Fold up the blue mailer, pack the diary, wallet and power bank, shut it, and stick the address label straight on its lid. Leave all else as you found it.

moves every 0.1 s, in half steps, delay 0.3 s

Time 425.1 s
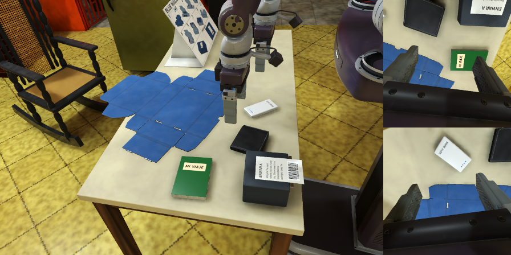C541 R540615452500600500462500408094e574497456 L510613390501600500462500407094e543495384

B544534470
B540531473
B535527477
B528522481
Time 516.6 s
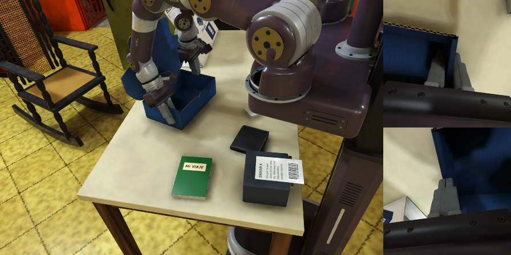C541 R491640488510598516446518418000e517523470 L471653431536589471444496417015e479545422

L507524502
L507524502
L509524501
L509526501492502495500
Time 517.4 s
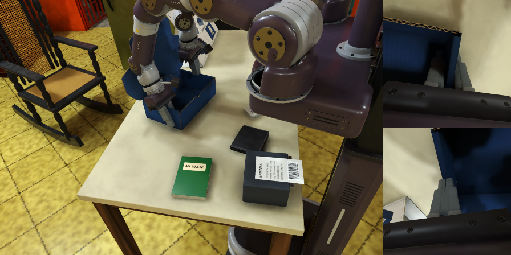C541 R491640488509598516445518418000e517523470 L470657431533591474444496417015e479546422

hold
L512524498488500492525
hold
hold
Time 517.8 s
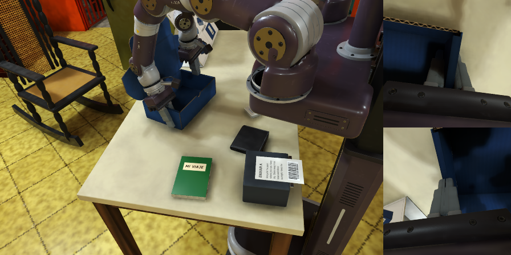C541 R491640488509598516445518418000e517523470 L470657431532591474444496417015e479547422

hold
L514518497
L512504498491502486500
L511488500496502489500
L505466502506502498500
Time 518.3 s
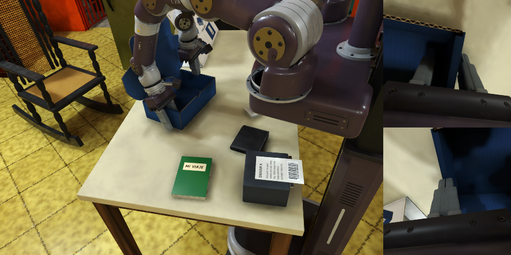C541 R491640488509598515445518418000e517523470 L470658431530592475445495417040e479546422

L496450506514500510500
L495462504510498509500
hold
L500498500500500500500
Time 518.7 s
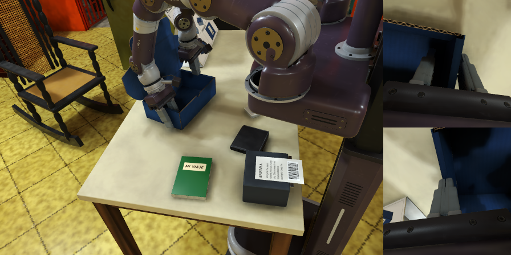C541 R492640488510598515445518418000e517522470 L470653432530593479445499416040e480538420

hold
hold
hold
hold
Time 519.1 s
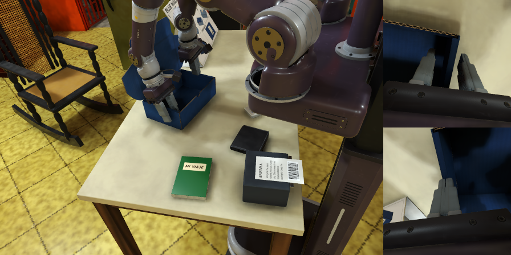C541 R491640488510598515445518418000e517522470 L469650432527595482446500416040e480535420

L500500500
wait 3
Re498510501 L488476507509500512500e503464497
L475450514515500524500
L468442518514502533500
L469450520509502535500
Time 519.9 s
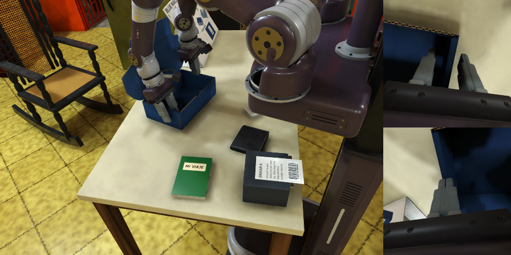C541 R491640488510598515445518418000e517522470 L469649432527595483446500416040e480533419

L473464519501502532500
L480478516495500526460
L490490512492500518500
L496498508492500512500
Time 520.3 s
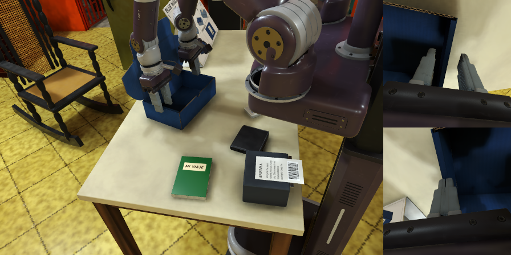C541 R491640488510598515445518418000e517523470 L462638436503600492445495416040e486520418

L500504504494500507500
L500508500
L502512499
L502514499
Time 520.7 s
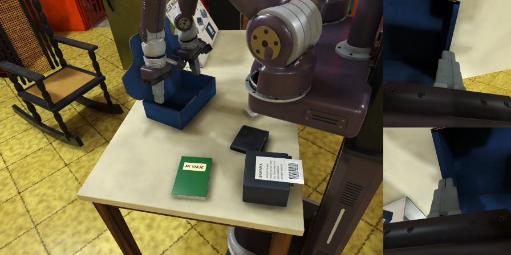C541 R491640488510598515445518418000e517523470 L460637438491599486447484417000e489520421

L500514500
L500514500
L500514500
L502514499
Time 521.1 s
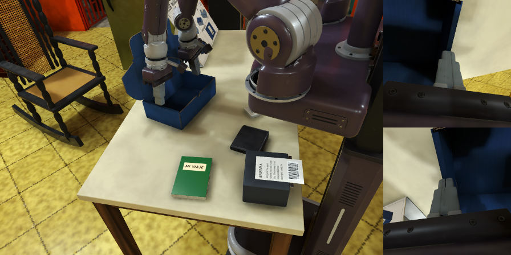C541 R491640488510598515445518418000e517523470 L460639438490598486447483417000e489522422

L502518499
L502522499
L502526499
L499526498
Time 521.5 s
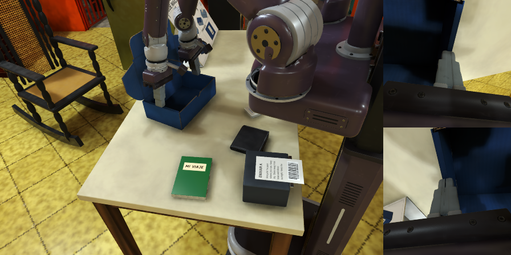C541 R491640488509598515445518418000e517523470 L460641438490598486447483417000e488523422

L499528498
hold
hold
R506480498 L503498497
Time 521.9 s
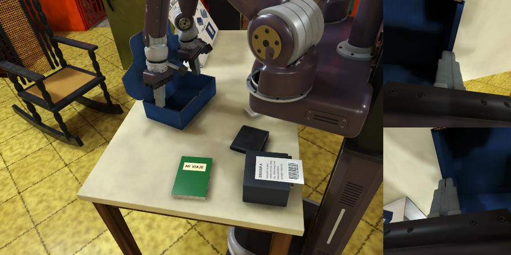C541 R491640488509598515445518418000e517523470 L460641439490598485447482417000e488524423

R508454493 L505470492
R499454475 L503456480
R496474450498500501500 L499456462502502499500
R485486425495502504500 L491468437507504495500
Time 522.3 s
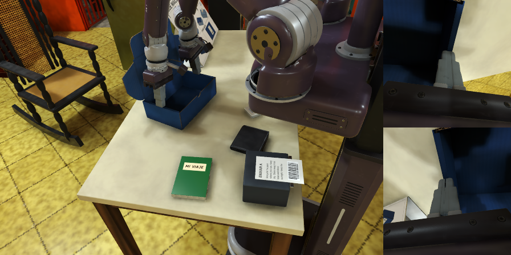C541 R492636488510598515445518418000e519519469 L460639438491598485447482417000e489521421

R476488407489504506500 L482476417512504491500
R472488397488504507500 L478484406515504490500
R472488397486504509500 L479486403515506490500
R474488397486504509500 L481486403513506489500
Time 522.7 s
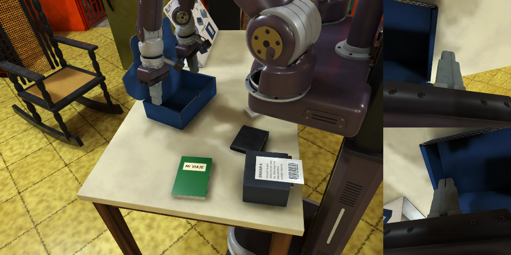C541 R489632473507599511444513418000e519515461 L458632426494599491444489418000e487512411

R477488398486504509500 L482486406511506489500
R474486397485504510500 L485490425509504495500
R474486401486504507500 L491494448503502497500
R479490420489502506500 L497496474
